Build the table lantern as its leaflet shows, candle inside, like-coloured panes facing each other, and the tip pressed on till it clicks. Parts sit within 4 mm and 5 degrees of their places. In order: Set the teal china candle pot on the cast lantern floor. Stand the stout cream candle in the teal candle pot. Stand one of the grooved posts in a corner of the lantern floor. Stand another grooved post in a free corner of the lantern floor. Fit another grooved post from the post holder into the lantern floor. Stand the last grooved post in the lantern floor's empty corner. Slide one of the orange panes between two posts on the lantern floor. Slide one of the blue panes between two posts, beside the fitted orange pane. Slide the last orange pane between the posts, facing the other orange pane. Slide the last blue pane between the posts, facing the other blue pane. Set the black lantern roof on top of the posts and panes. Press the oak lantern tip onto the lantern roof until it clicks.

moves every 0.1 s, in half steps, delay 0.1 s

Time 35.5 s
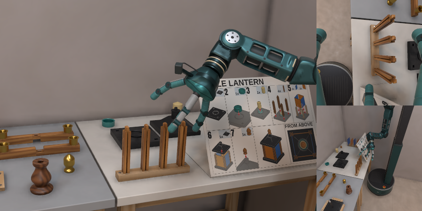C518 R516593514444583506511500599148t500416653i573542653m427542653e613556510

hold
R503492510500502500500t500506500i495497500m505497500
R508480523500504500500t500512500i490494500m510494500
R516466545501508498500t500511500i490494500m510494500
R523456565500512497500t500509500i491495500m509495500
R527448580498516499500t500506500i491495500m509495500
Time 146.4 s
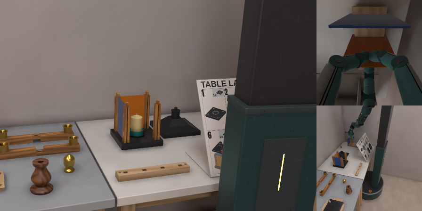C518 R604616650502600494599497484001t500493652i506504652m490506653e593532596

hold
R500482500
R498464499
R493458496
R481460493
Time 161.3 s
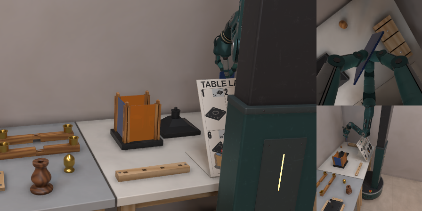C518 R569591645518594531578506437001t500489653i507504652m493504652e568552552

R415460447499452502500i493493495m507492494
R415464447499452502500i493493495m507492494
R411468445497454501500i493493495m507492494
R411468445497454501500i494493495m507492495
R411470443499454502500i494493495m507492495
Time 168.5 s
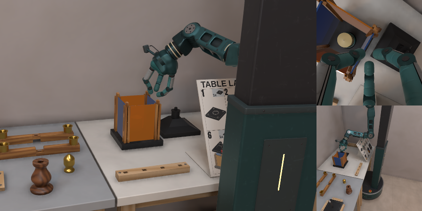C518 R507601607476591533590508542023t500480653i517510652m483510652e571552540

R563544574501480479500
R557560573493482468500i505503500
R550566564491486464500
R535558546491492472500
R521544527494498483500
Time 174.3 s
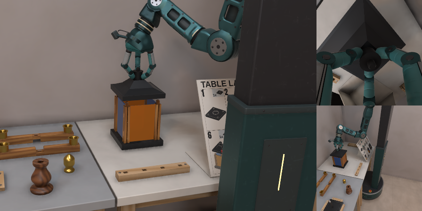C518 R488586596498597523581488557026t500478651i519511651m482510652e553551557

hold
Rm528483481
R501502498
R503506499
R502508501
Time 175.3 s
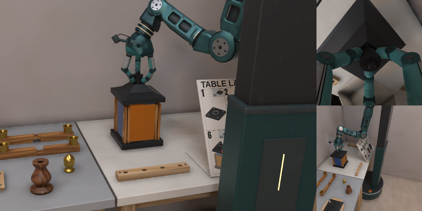C518 R488589597498597523581489557026t500478651i519511651m482510652e554551556

R500508500i473484482m528482481
R500508500i473484482m528482481
R500504500i473484482m528482481
Ri473484482m528482481
Ri473484482m528482481
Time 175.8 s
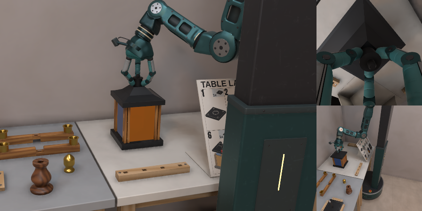C518 R488591597498597523581489557026t500478651i519511651m482510652e555551556

Ri473484482m528482481
R500502500t500518492i479487488m522486487
Rt500506498i492495497m508495497
Rt500499500i501500500m499500500
Rt500499500
Rt500498500i501501500m499501500
Rt500498500i501501500m499501500
Rt500495500i504502500m494503500
Rt500495500i504503500m493504500
Rt500497500m492505500
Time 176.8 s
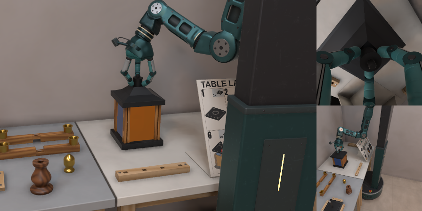C518 R488591597498597523581489557035t500473652i523513652m479512652e555551556

Rm493504501
Rm494504501
Rt500499500
Rm499500501
Rm502499500
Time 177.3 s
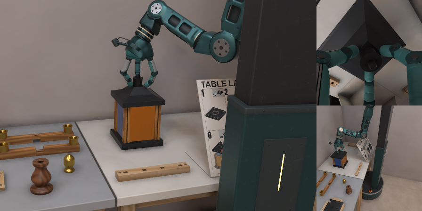C518 R488592597498597523581489557045t500470652i525515652m471517652e555551556

Rm503498500
R500496500
R500476500m503498500
R502456501
R506440506501500503500m501500500
R514436515505500508500i501500500
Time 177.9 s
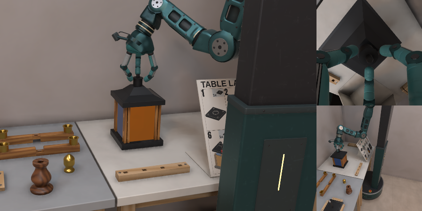C518 R489584597497597523581489557042t500470652i525515652m475515652e553551557

R537450540512502519500
R559474565518502529500
R573498578521504536500m499500500
R578514581522506534500
R580528577521508527500
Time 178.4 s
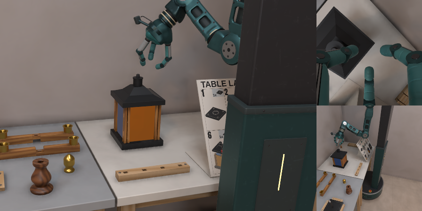C518 R502578614473589537584502554043t500470652i526515652m474515652e565552551

R577538574519510518500
R574544572515512509500
R572548571511514502500
R573550569508514495500
R573550569504516489500
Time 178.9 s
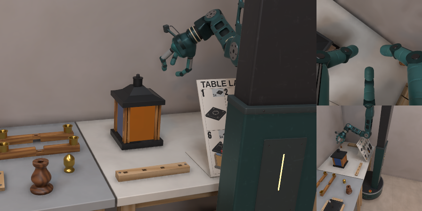C518 R522589633471581550589504546044t500470652i526515652m474515652e567553548

R572550571502516485500
R570550570501514482500
R569548571500512481500
R571546572498512480500
R570546574498512480500
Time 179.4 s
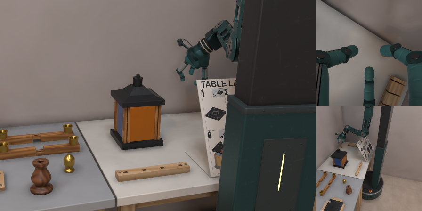C518 R541602652489584553593490535044t500470652i526515652m474515652e567551562

R568546573497512482500
R567546572497510482500
R563544567497508482500
R549536555496506486500
R531526537498504492500
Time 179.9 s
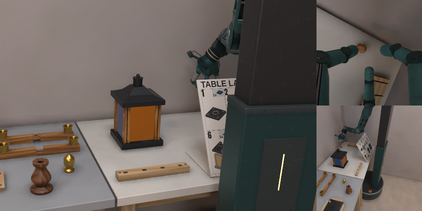C518 R558614670507586551593476528044t500470652i526515652m474515652e569545581

R518514517499502495500
hold
R500498500
hold
R498502499
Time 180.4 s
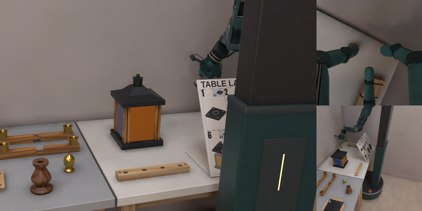C518 R561615673509586550593474527044t500470652i526515652m474515652e569543585

R500512500e499512497
R500528500e499528497
R500540500e500542500
R500546500e500546500
R500546500e500546500
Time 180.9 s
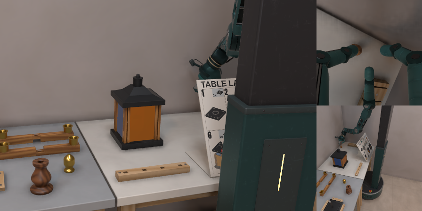C518 R561623673509586550593474527044t500470652i526515652m474515652e569551585

R500534500e499540497
R500516500
hold
hold
R500514500
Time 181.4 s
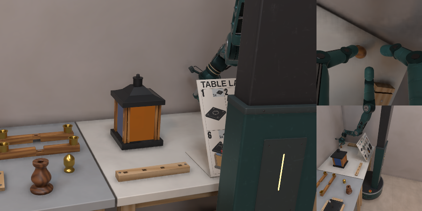C518 R561628673509586550593474527044t500470652i526515652m474515652e569556585

R502528501
R502536501
R502536501
R502532501
R501528498
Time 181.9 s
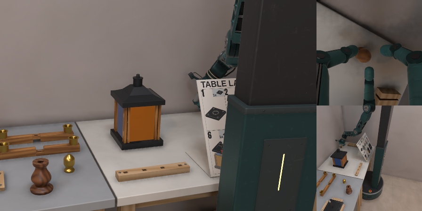C518 R561636673509586550593474527044t500470652i526515652m474515652e570553589

R501524498
R501518498
R500510500
hold
hold
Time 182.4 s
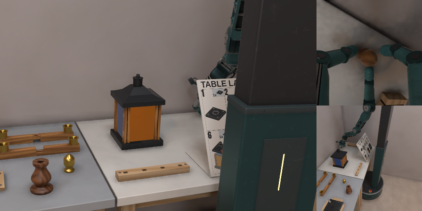C518 R561640673509586550593474527043t500470652i526515652m474515652e570552592

Rt500502500i498499500m502499500
Rt500504500i496498500m504498500
hold
Rt500504500i496498500m504498500
Rt500504500i496498500m504498500
Rt500504500i496498500m504498500
Rt500504500i496498500m504498500
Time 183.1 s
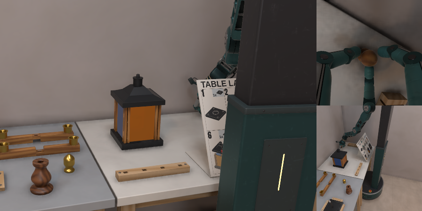C518 R561640673509586550593474527031t500476652i521512652m479512652e570552592

Rt500504500i496498500m504498500
Rt500504500i498499500m504498500
Rt500502499i497498498m503498498
Rt500508496i489493494m511494494
Rt500513493i481489489m518490489
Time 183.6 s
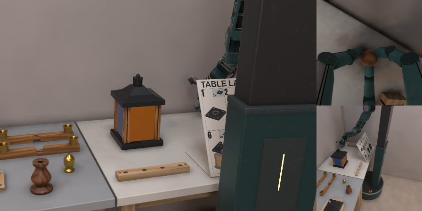C518 R561640673509586550593474527024t500479652i518510652m483510652e570552592

Rt500515493i480488489m520489489
hold
hold
R500482500
R498460496
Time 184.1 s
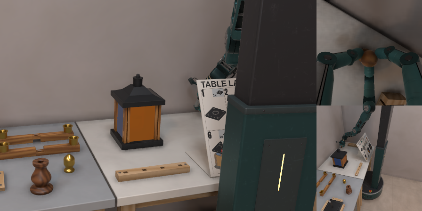C518 R561639673509586550593474527022t500480652i517510651m484510651e570552591

R493436484
R484418472
R472408465
R460406462
R447412464
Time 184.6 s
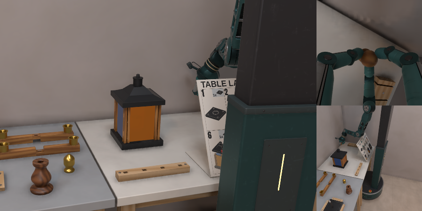C518 R556618666509586551593474527022t500480652i517510651m484510651e568560576

R435418464497498501500
R427426462
R422432456
R419440452
R418446449
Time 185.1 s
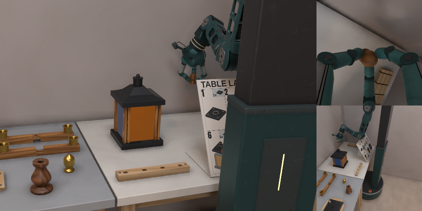C518 R537598655509586550593475528022t500480652i517510651m484510651e563562569

R416450446
R416452441
R419458436
R424460432
R427462427
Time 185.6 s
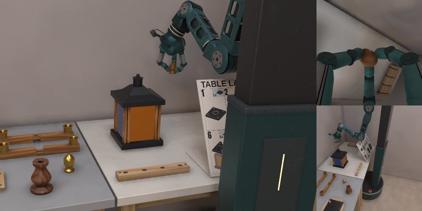C518 R516586638509586550593475528022t500480652i517510651m484510651e557562564

R429464423
R432466418500498500500
R435468417
R438470412
R442474410502500501500t500515493i482488490m518489490
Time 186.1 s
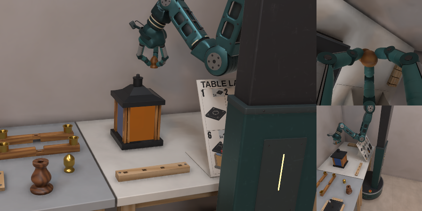C518 R498577616508586550592474529022t500480652i517510651m484510651e551562559

R448482407
R455490411
R471504432
R483516458
R492516482
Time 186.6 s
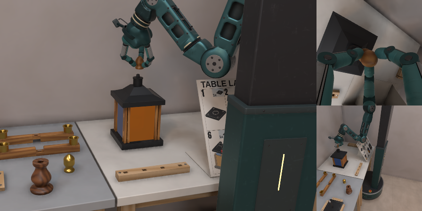C518 R488576596508585551592474528022t500480651i517510651m483510651e549563553

hold
R500500500i482488490m518489490
Ri482488490m518489490
R500500500i482488490m518489490
R501504503496500502500i482488490m518489490
R501506505494500506500i482488490m518489490
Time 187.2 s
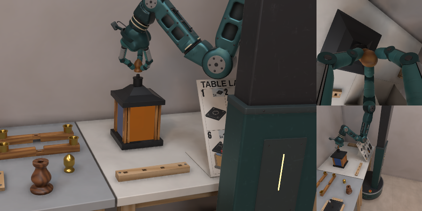C518 R488577596508586551592475528022t500480651i517510651m483510651e549563553

R501508505494500506500i482488490m518489490
R501510503i482488490m518489490
R500512500i482488490m518489490
R500510500i482488490m518489490
R500510500i482488490m518489490
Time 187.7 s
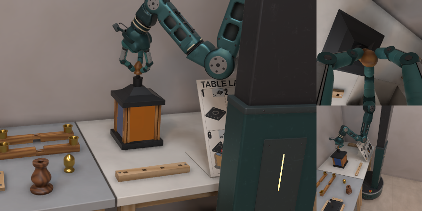C518 R488580596506588548593478529022t500480651i517510651m483510651e551563553

R500510500i482488490m518489490
R500510500i482488490m518489490
R500510500i482488490m518489490
R500510500i482488490m518489490
R500510500i482488490m518489490
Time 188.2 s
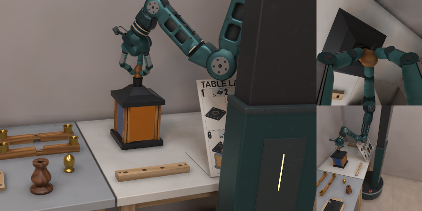C518 R488582597505588548593478529022t500480651i517510651m484510651e552563552

Ri482488490m518489490
Ri482487490m517489490
Ri482487490m517489490
Ri482487490
Rt500518491i479486487m520487488
R500512500t500522488i474483482m525485483
R500516500i473482482m526484483
